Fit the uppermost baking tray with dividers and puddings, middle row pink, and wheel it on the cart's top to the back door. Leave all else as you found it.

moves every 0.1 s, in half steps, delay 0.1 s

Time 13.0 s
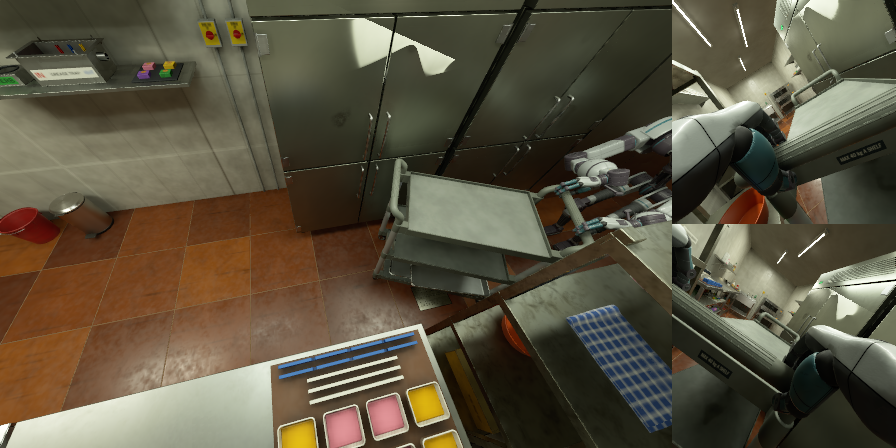C555 R845742477448585503415448504032t521530653i530583654m506581654e940757571 L829742409448585503585552495036t522474653i530417654m506419654e974757438

Rt500499500i500496500m500495500 Li500504500m500505500
Rt500499500i500496500m500495500 Li500504500m500505500
Ri500496500m500495500 Li500504500m499500500
Ri500495500m500495500 Li500504500m500499500
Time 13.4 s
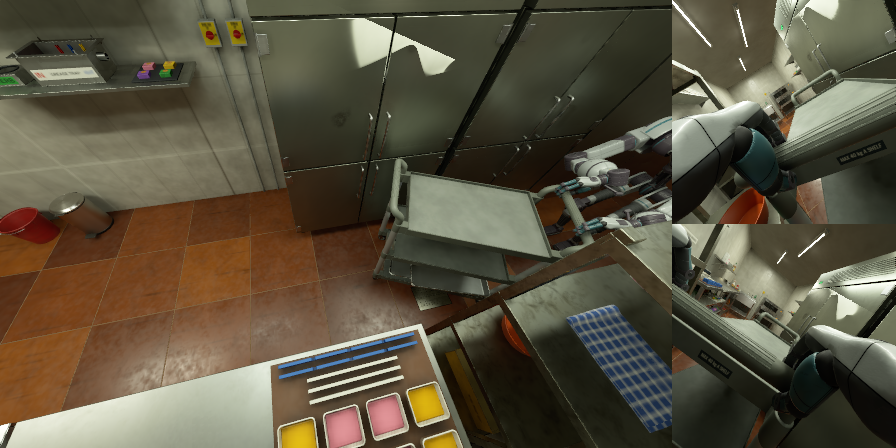C555 R845742477448585503415448504027t521529654i530578654m506575654e940757571 L829742409448585503585552495032t522475653i530422654m506424655e974757438

Ri500495500m500495500 Li500505500
Ri500495500m500495500 Li500505500
Ri501500500m500495500 Li500505500
Ri500501500m500495500 Li500505500
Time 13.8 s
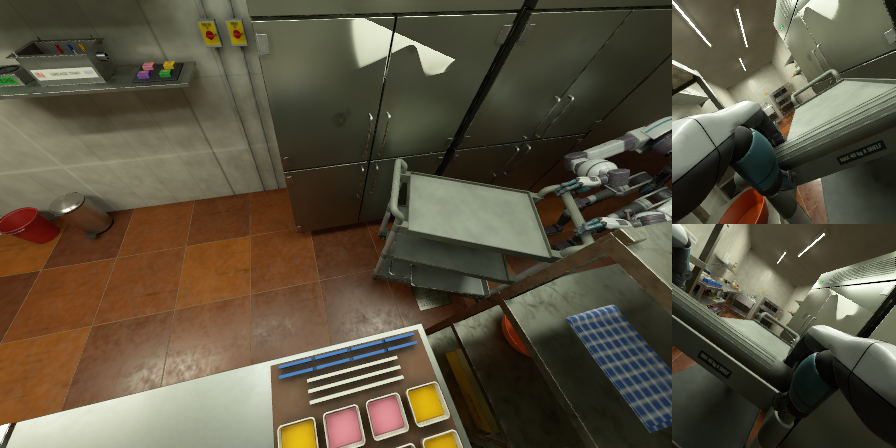C555 R845742477448585503415448504022t521529654i530575655m506569655e940757571 L829742409448585503585552495029t522475653i529427655m506422655e974757438

Rt501520496i500489496m500496498 Lt500497500i500501500m500501500
Rt503536489i499477491m500492495 Lt501480496i500510496m500506497
Rt505546481i499470486m501488492 Lt503464490i500520491m500511495
R503498503t505543482i499471487 L506500504t505454483i499527486m500515493
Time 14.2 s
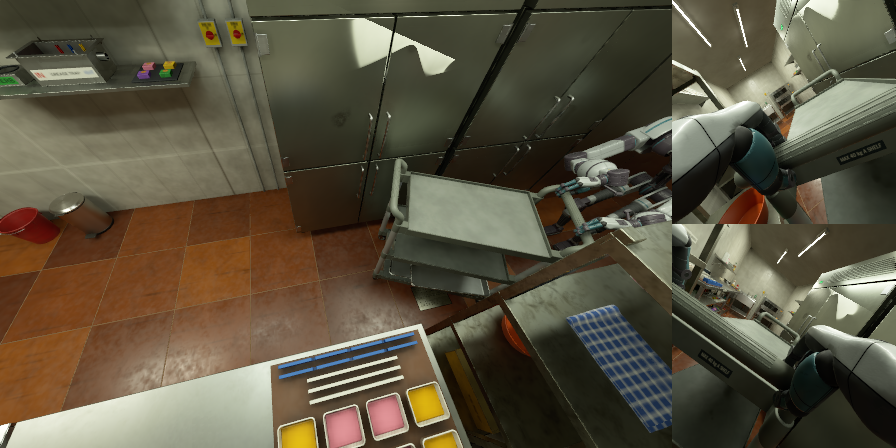C555 R845743477448585503415448504016t521533653i530573654m506566654e940757571 L829743409448585503585552495026t522472653i530429655m506423654e974757438

R514496523500496500500i499471487m501488493 L525498523500496500500t505457484
R526496544500494500500t504539484 L549498542500494500500i498528487m501516494
R534498560500492500500i499470487 L565494558500492500500t506465487i497529486m501517493e529578524
R535500564500492500500t503538485e502524573 L569494559498492501500i498531485e531574527
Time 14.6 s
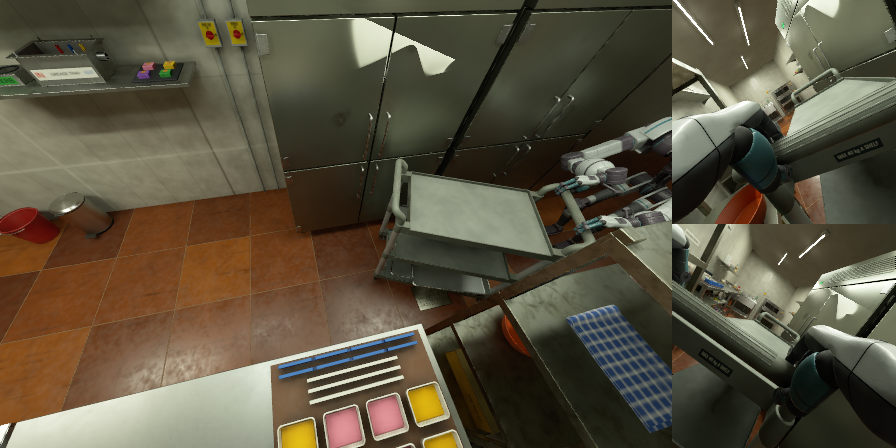C555 R848744482448585501415448503011t523538651i530573654m506565653e940760576 L834744414448585502585552498015t519462651i530428654m505424655e977764439

R532500561502492499500 L568496555498492501500t508466487
R528500556501492497500 L566498549500492500500e539556503
R529502553501492497500 L566498545500492500500e543550485
R530502551502492499500 L568498544500492500500t506465486i499530487m502515493e540548493
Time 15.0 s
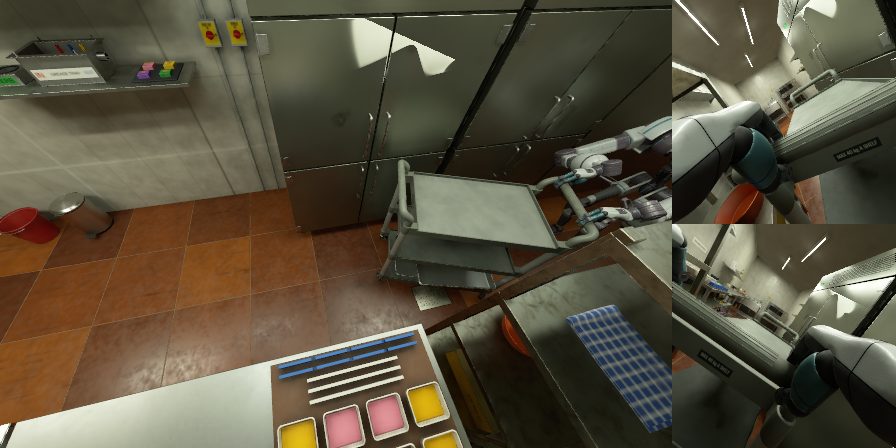C555 R854744495447585498415447499009t520538651i527572653m506564652e942766592 L845744426448585499585552502015t520461651i530428654m505424655e983779444

R528502552502492499500 L571500545500492500500e534548512
R525502553501492497500 L570500548500492500500
R525502553501494497500 L567500547500492500500e531540510
R521502550502494499500 L560500545500492500500e530532500
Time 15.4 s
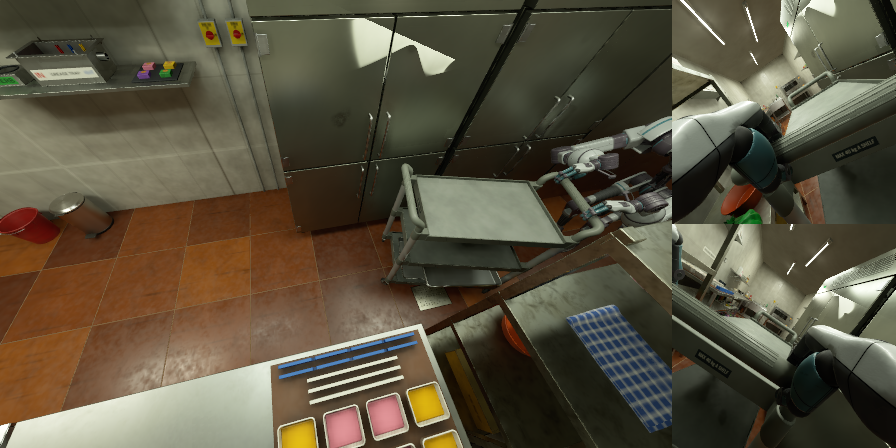C555 R860744506447585495415447493008t520538651i527571653m506563652e944770605 L858744437448585496585552507015t520461651i529427654m507425655e991788446

R512502530 L539500527
hold
R497502499501500497500 L502500495t505464485m500511494
hold
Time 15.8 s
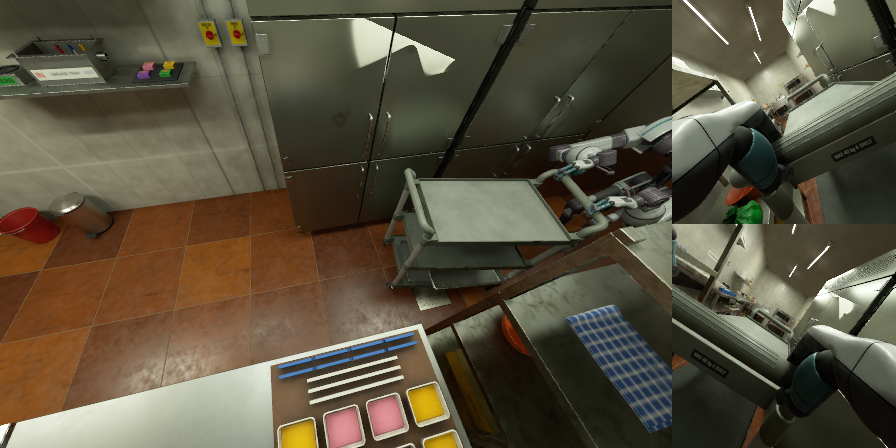C555 R864744513447585493416447490008t519538651i527570653m506563652e946771613 L866744443448585494585552510014t521462651i528428654m507428654e995793446

hold
Rt507538485m500491495
hold
R496500499e507520478
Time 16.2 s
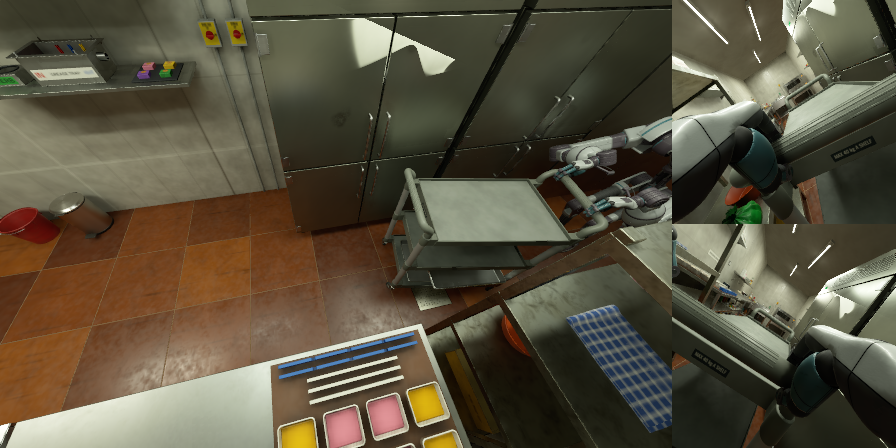C555 R864744512448585493415447490008t519539651i527571653m506563652e946771613 L866744443448585494585552510014t521462651i528428654m506427654e995793446

Re518544455
Re525554445
Re528552440
Re530550434 Lm500510495
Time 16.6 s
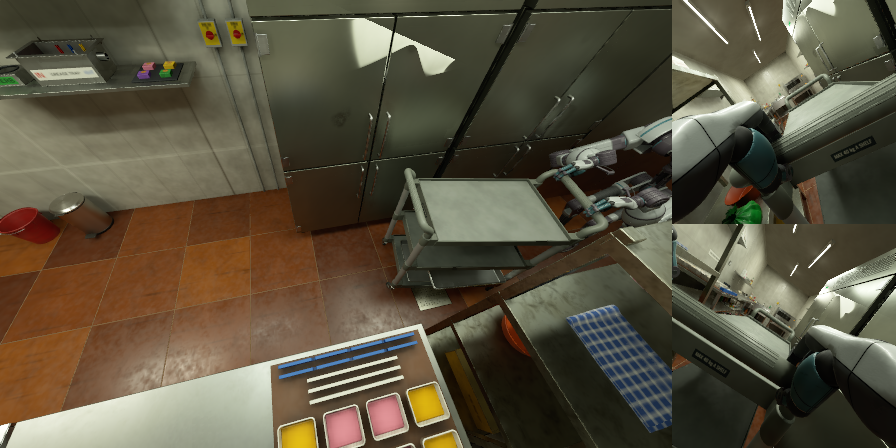C555 R864744512448585493415448490008t519538651i527570653m505563652e950779606 L866744443448585494585552510014t521462651i528428654m506427654e995793446

Re531546432
R497500499e531542430
Re532538427
Re533534425
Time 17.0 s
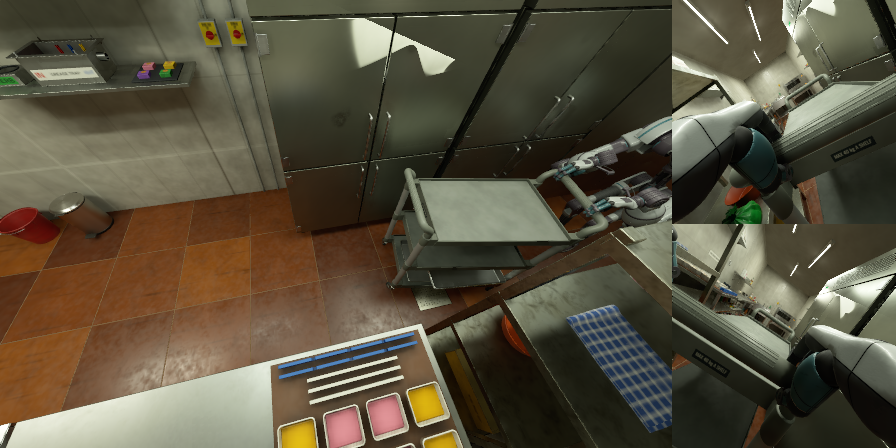C555 R864744513448585493415448490008t519538651i527570653m505563652e957790592 L866744443448585494585552509014t520462651i528428654m506427654e995793446

Re535530424
Re528520440
hold
hold
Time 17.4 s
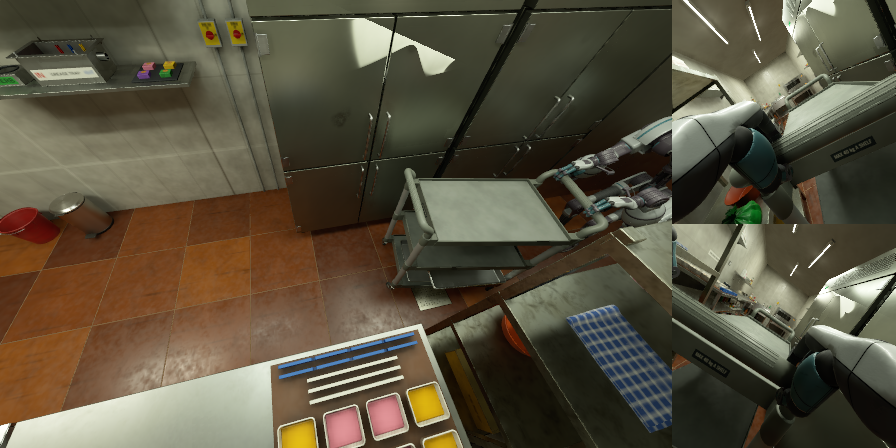C555 R864744513448585493415448490008t519538651i527570653m505563652e964796578 L866744443448585494585552509014t520462651i528428654m506427654e995793446

R503500522502498499500e491496535 L520500521500496500500
R511500543502496499500e485494573 L540500541500492500500
R516500558502496499500e487492589 L554498558499492498500t506466486m501513494e525520493
R517500560501494497500e495498576 L555498561497492499500e528516482
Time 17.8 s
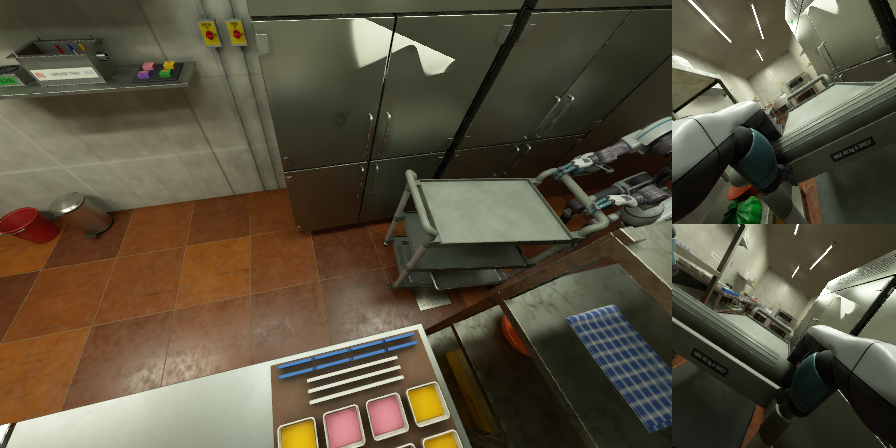C555 R865744517448585493416447488007t519539651i528570653m505563652e963796585 L871744448448585493584552513013t520461651i528427654m506427654e996795449

R517500555501494497500 L552500558498494501500e518518502
R516498554501494497500 L547500556500494500500t505464485i501529487m500509495e510520522
R517498555502494499500t509536485i501472487 L544500559499494498500e507512514
R516498554500496500500 L539500556499494498500e508500487
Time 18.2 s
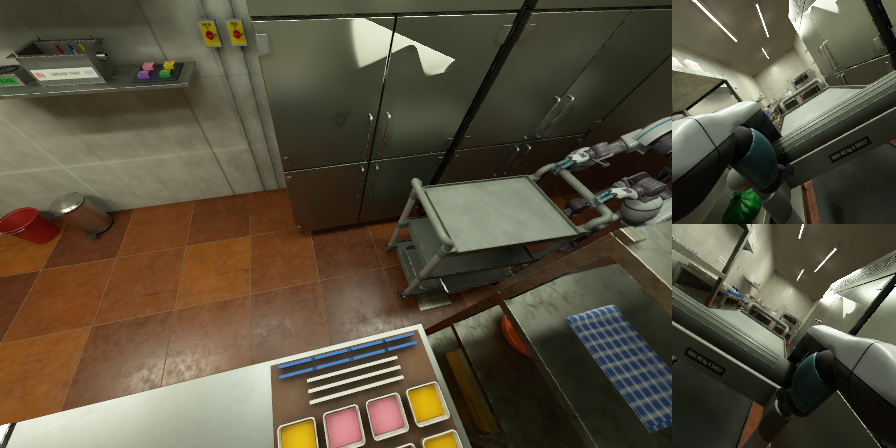C555 R869744528449585490416448483007t518540651i528570653m505564653e964797598 L882744460448585490583553518012t522462651i528429654m506430653e999799449

R512498536500498500500 L524498538e505494479
L508498516e500494489
R505498502
hold
